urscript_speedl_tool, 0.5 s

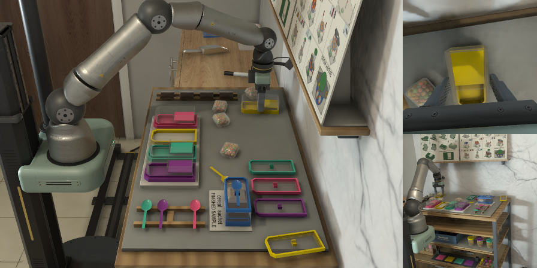R 196 760 1410, 0 100 0, -6 0 -100, 73. Base. Camera 799, 0 53 85, 100 0 0

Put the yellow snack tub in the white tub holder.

speedl(in_tool([0.000, 0.000, 0.000, 0.00, 0.00, 0.00]), a=5)
rq_move(128)
set_base([0.000, 0.000, 0.000])
